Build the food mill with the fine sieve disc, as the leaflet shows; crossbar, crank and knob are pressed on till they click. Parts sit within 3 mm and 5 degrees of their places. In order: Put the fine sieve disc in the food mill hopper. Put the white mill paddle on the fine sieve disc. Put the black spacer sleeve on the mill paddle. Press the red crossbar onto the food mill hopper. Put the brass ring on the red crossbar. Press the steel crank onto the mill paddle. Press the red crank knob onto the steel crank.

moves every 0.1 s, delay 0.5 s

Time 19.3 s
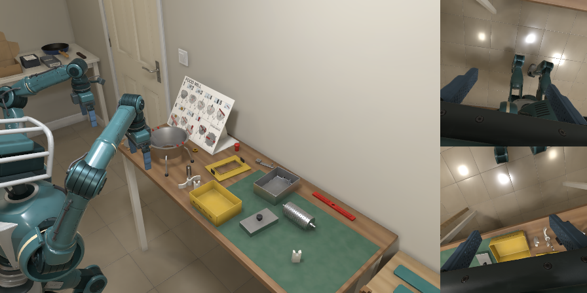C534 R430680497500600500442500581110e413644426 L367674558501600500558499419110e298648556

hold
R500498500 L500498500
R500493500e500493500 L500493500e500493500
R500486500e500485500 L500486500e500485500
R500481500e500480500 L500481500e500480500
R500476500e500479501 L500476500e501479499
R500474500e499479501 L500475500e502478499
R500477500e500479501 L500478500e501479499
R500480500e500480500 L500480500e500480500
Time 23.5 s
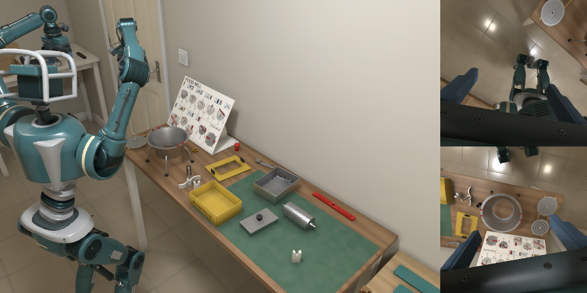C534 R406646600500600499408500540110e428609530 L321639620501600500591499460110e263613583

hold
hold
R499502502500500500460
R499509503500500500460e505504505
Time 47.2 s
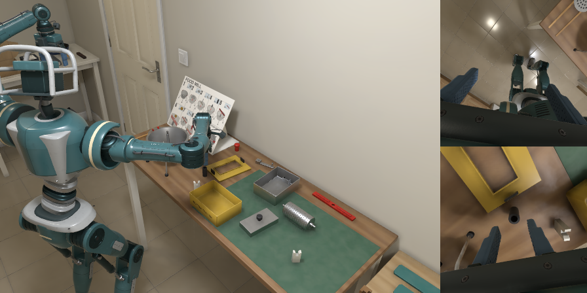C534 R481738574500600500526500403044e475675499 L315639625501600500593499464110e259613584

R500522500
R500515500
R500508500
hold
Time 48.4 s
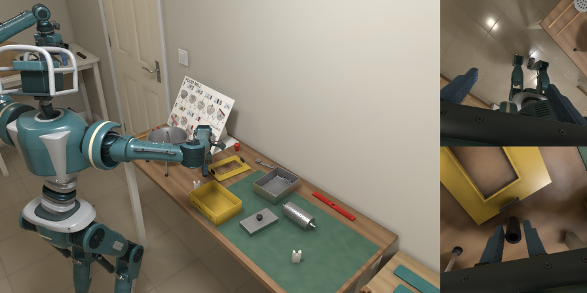C534 R481752573500600500526500403025e475677501 L315639625501600500593499464110e259613584

R500473500
R499460500
R498451501
R496448502500499500500
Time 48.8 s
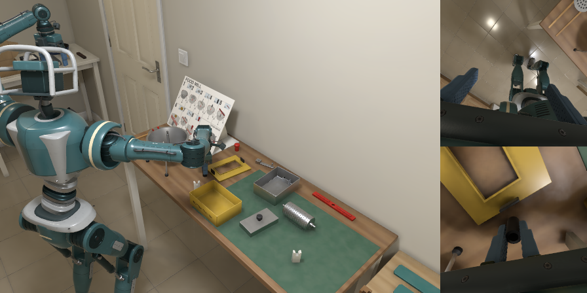C534 R481752573500600500526500403020e475677501 L315639625501600500593499464110e259613584

R492449505500497500500
R486450509500496500500
R479455513499496500500e501483517
R472461517499496500500e501480523
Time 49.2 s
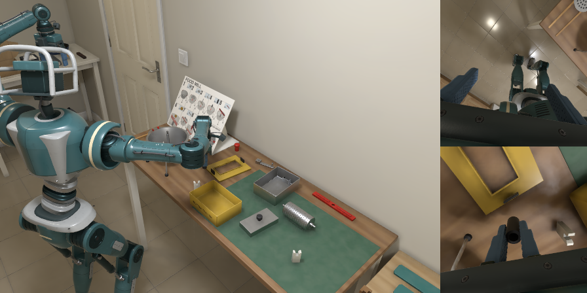C534 R481738574500600500526500403020e475676499 L315639625501600500593499464110e259613584

R466467521500495500500e501484526
R461475524500495500500e500485531
R458483526500495500500e498483533
R456490527500496500500e495482535
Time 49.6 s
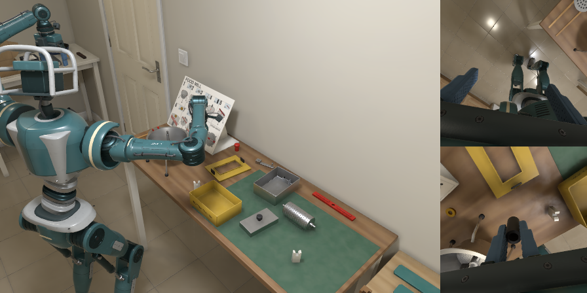C534 R476716577500600501530501405020e475673501 L315639625501600500593499464110e259613584

R456495528500496501500
R457499527500497501500
R465502522
R474504516501499500500
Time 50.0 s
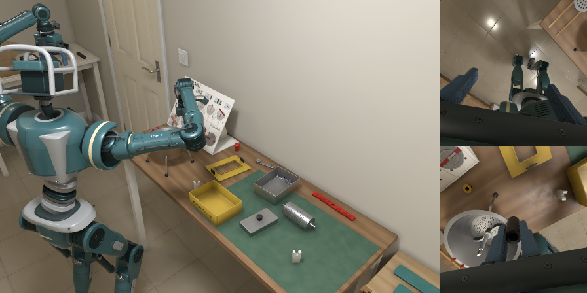C534 R461703586501600500537500407020e476665513 L315639625501600500593499464110e259613584

R485503509
R494501504
hold
hold
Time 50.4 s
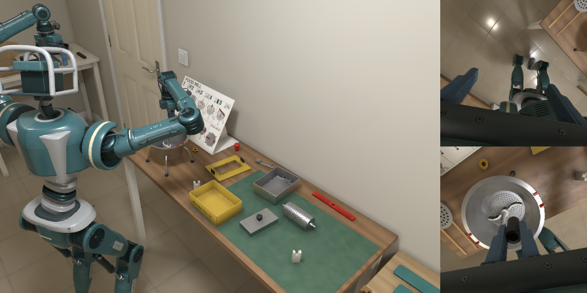C534 R442701598500600499542499409020e473658529 L315639625501600500593499464110e259613584

hold
R502508500
R503515501
R502515501
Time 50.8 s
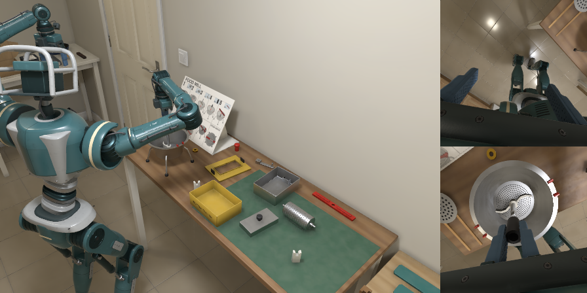C534 R436702602500600500542500409020e471657535 L315639625501600500593499464110e259613584

R500512500
R500512500
R500512500
R500511500
R500510500
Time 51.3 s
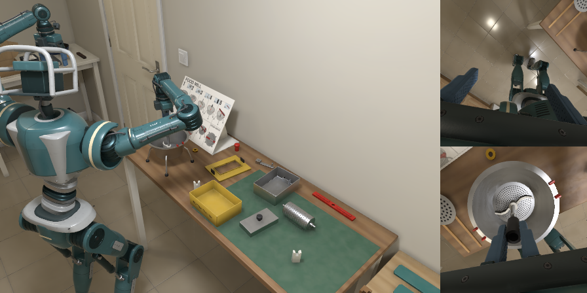C534 R437706602500600500542500409020e471659535 L315639625501600500593499464110e259613584

R500506500e500498499
hold
hold
hold
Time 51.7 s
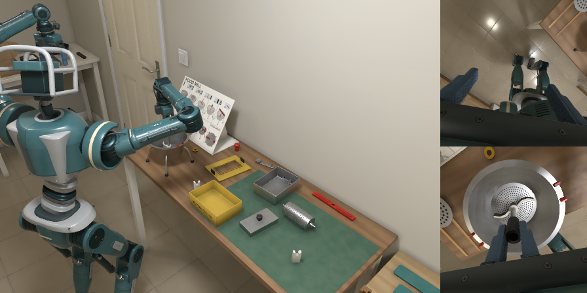C534 R437710602500600500542500409020e472660535 L315639625501600500593499464110e259613584

R500510500
R500521500
R501528500
R501530500
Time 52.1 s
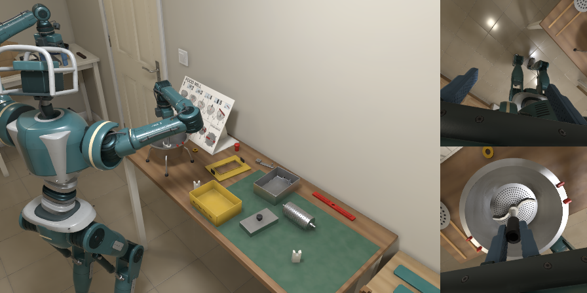C534 R437713602500600500542500409020e472660535 L315639625501600500593499464110e259613584

R500524500
R500515500
R500507500
hold
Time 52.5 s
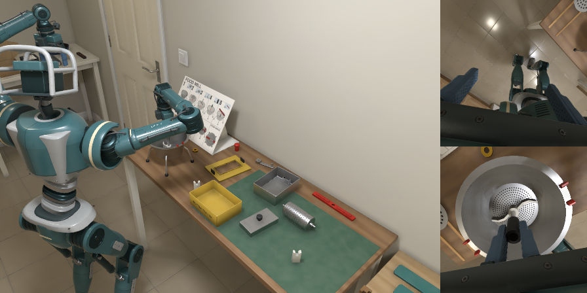C534 R437719602500600500542500409020e472663535 L315639625501600500593499464110e259613584

hold
R500500500500500500514
hold
hold
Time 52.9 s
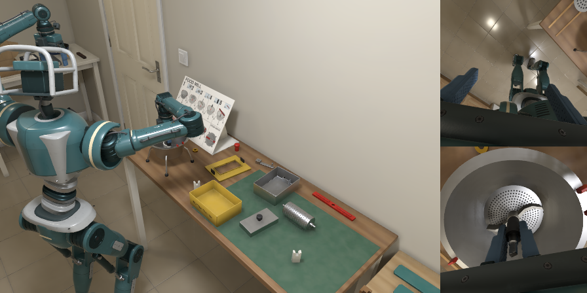C534 R437728602500600500542500409020e473666536 L315639625501600500593499464110e259613584

hold
R500495500
R500486500
R500473500
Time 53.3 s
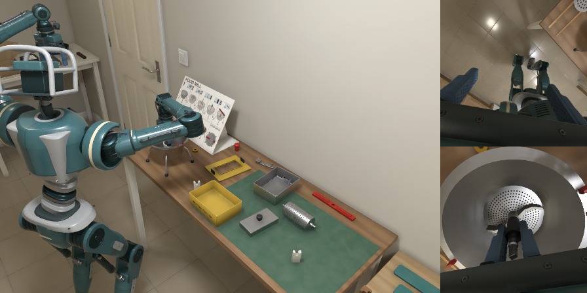C534 R437728602500600500542500409030e473666536 L315639625501600500593499464110e259613584

R500461500
R499454500e496480499
R500452500
R506459497500501500500
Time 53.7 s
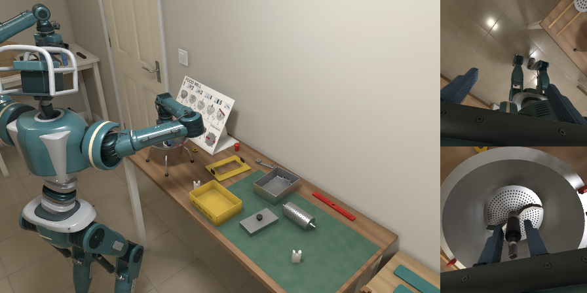C534 R437728602500600500542500409034e473666535 L315639625501600500593499464110e259613584

R515471492500502500500
R528483487499506500488
R539494482499511500500
R545503478500516500500
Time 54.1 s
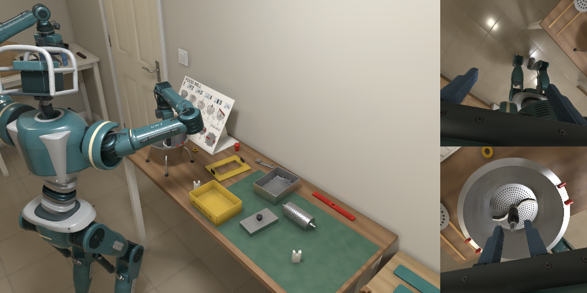C534 R437712602500600501542500409034e472660535 L315639625501600500593499464110e259613584

R546509477500520500500
R545512478500522500500
R545514478500523500500
R545515478500523500500
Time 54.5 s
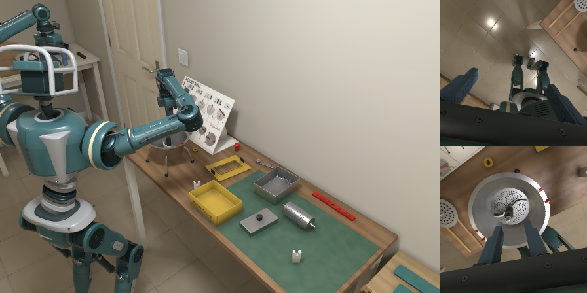C534 R446698598500600500536500407028e473658527 L315639625501600500593499464110e259613584

R545516478500523500500
R544517478499523500500
R545519478499523500500
R544519479500523499500
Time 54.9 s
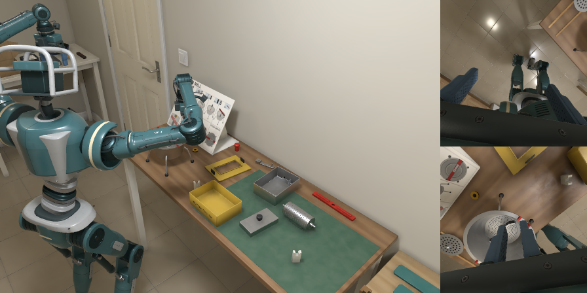C534 R466702587500600501506501400022e476665513 L315639625501600500593499464110e259613584

R544519479500521499500
R543519479500518499500
R541520480500513500500
R534517484500507500500
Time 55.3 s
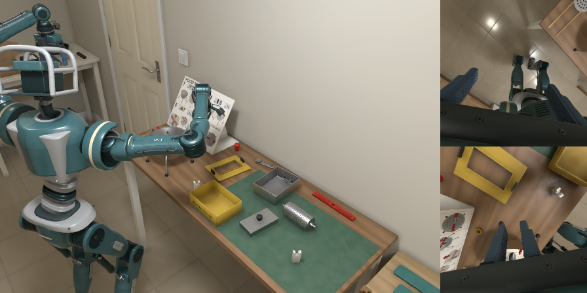C534 R483708579499600500475500403022e476669506 L315639625501600500593499464110e259613584

R524512489500503499500
R514506494500501499500
R506502497
hold
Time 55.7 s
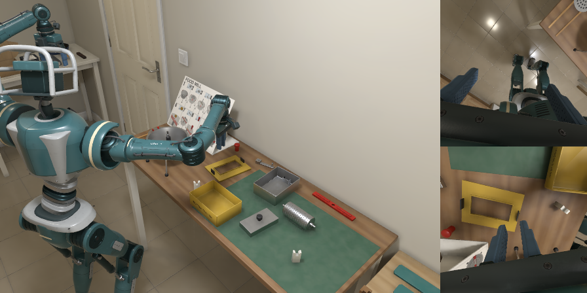C534 R505718568500600500444500417022e475674500 L315639625501600500593499464110e259613584

hold
hold
B499499500
B500496500
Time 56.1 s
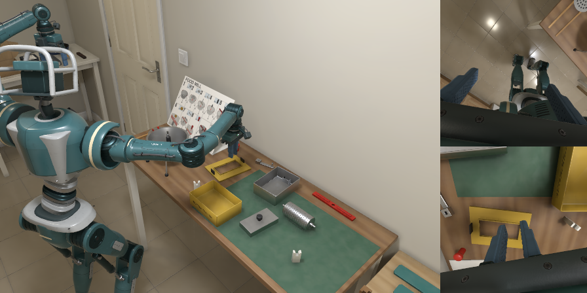C534 R514722564500600500440500420022e475674500 L315639625501600500593499464110e259613584

B500492499
B501489499
B501485500
B501481500
B501478499
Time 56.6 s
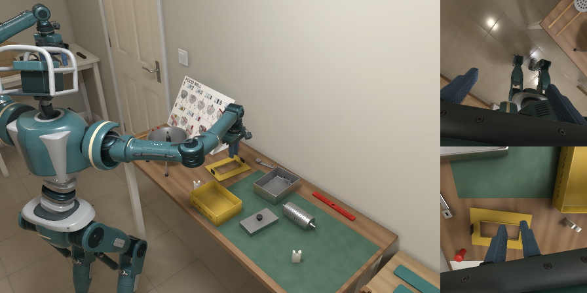C534 R514722563500600500440500420022e475674499 L315639625501600500593499464110e259613584

B502475499
B502472499
B502469499
B502467499
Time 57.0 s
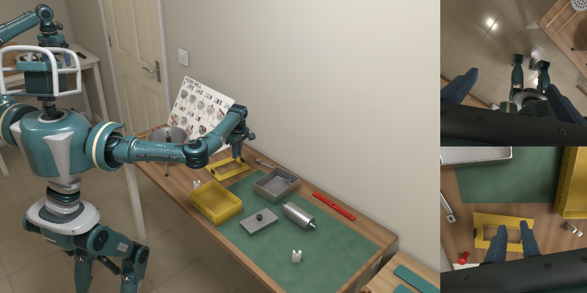C534 R520722561500600500440500420022e482674497 L321639623501600500593499464110e265613582

B502466499
B502464499
B502463499
B502462499
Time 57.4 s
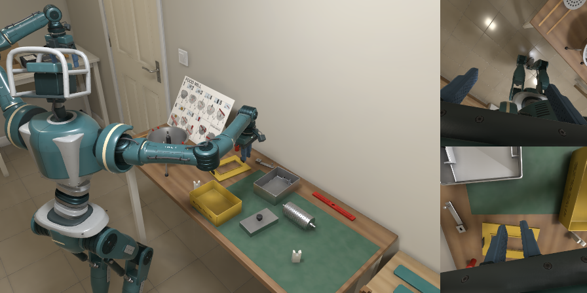C534 R531722557500600500440500420022e493674493 L332639620501600500593499464110e277613579

B502462499
B502462499
B502464499
B502464499
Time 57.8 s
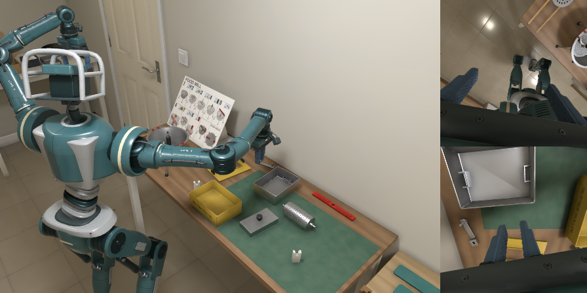C534 R546722552500600500440500420022e508674488 L347639615501600500593499464110e292613574

B502465499
B502466499
B502469499
B502471499
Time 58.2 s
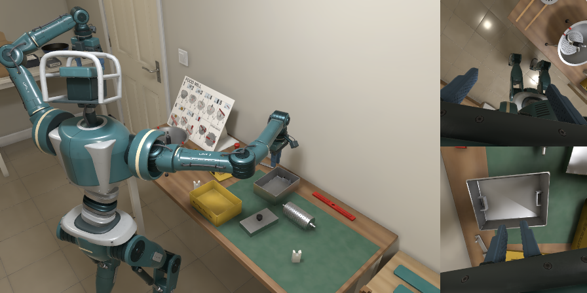C534 R562722546500600500439500421022e524674482 L364639609501600500593499463110e308613569

B501474499
B501477499
B501481499
B501484499
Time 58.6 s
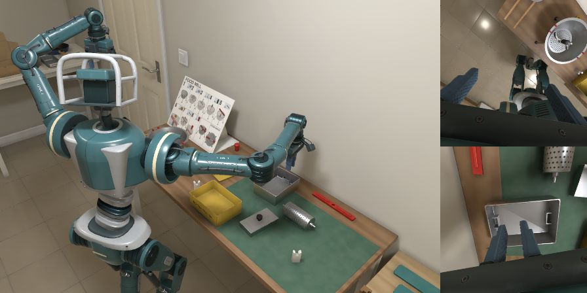C534 R576722541500600500439500421022e538674477 L378639605501600500593499463110e323613565

B501487500
B501491500
B500495500
hold
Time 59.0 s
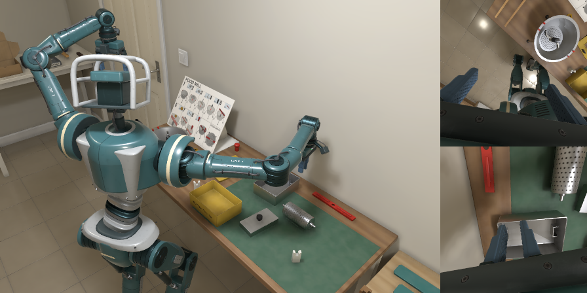C534 R587722537500600500439500421022e548674473 L389639601501600500593499463110e333613562

hold
hold
hold
hold
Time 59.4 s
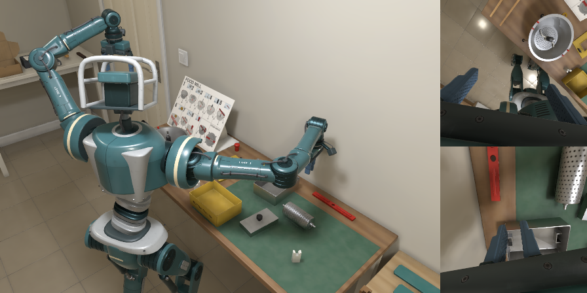C534 R592722535500600500439500421022e552674472 L394639600501600500593500463110e337613560

hold
R505505497500501500500
R512510494500503500500
R520517490500508500500
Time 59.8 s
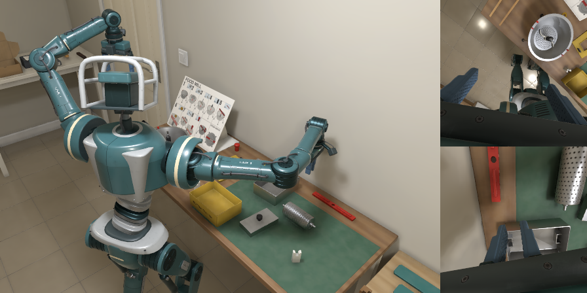C534 R592722535500600500439500421022e552674472 L394639600501600500593499463110e337613560

R525522488500513500500
R527523487500515500500
R526522487500514500500
R520517490500510499500
R514511493
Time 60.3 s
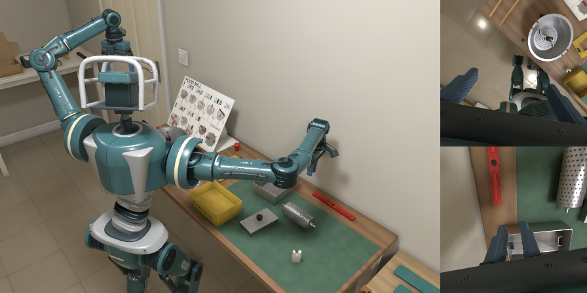C534 R595725533500600500436500423022e552675472 L394639600501600500593499463110e337613560

R507505497
R502502499
R500500500500500500500
hold
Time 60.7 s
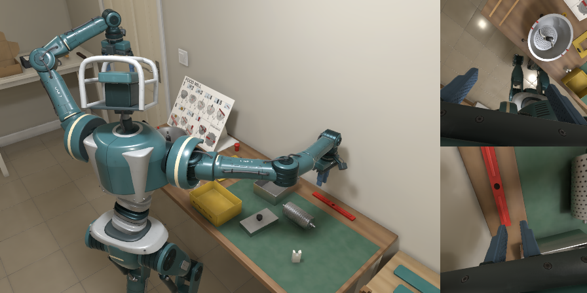C534 R607735527499600500421499438022e552676476 L394639600501600500593499463110e337613560

R501501500500500500495
R504508501
R507516502500499500500
R509521503
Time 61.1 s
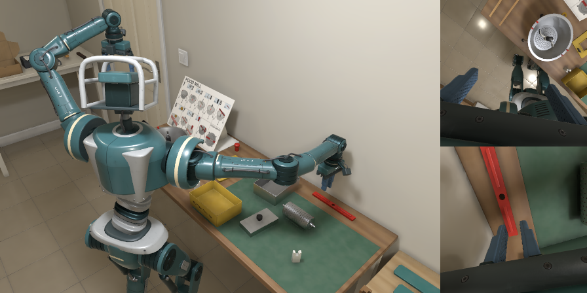C534 R609737526500600500420500440022e553676477 L394639600501600500593499463110e337613560

R510524503500499500500
R507526502
R502526500
R500521500
R500515500
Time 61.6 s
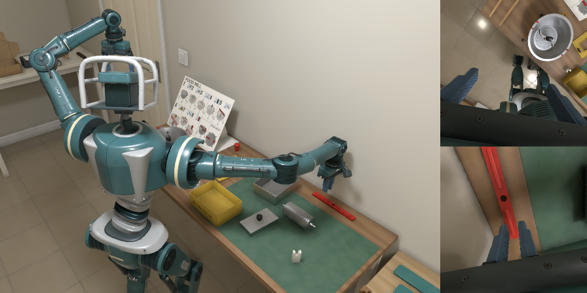C534 R611741527500600500421500439017e553677480 L394639600501600500593499463110e337613560

R500507500
hold
hold
R500501500500500500483
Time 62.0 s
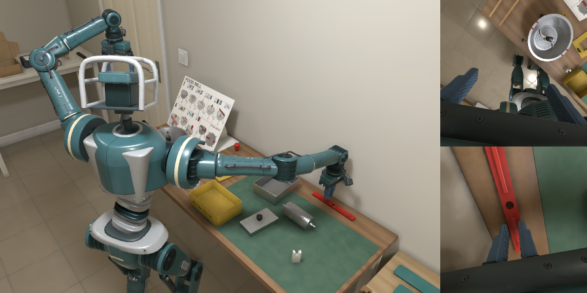C534 R614752527500600500421500439017e553680486 L394639600501600500593499463110e337613560

hold
hold
hold
R500499500
R500491500
